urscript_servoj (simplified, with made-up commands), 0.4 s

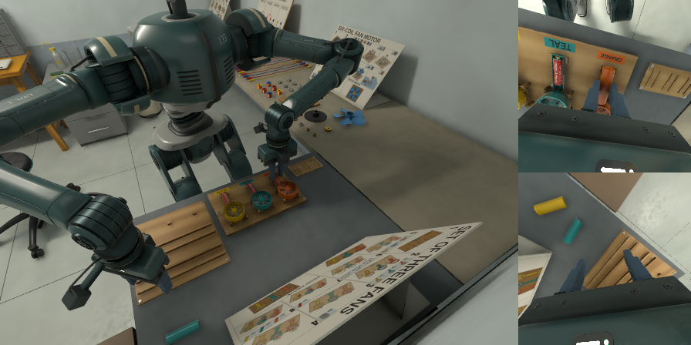R joints 100 73 -111 103 -90 79 -93, 425 -388 93, 0 0 -100, -83 -55 0, 67. L joints 88 27 -108 118 -101 74 -102, 341 63 38, 0 0 -100, 26 97 -1, 19. Torso joints 383. Base. Camera 730 -356 592, -54 48 -69, 67 74 -2
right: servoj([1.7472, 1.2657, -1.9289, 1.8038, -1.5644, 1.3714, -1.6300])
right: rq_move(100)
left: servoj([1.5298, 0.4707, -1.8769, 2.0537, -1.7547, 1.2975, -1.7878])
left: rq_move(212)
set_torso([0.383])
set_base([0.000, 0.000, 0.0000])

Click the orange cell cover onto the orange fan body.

left: servoj([1.5050, 0.4603, -1.8921, 2.0229, -1.7788, 1.2798, -1.7996])
left: rq_move(255)
set_base([0.000, 0.000, -0.0001])
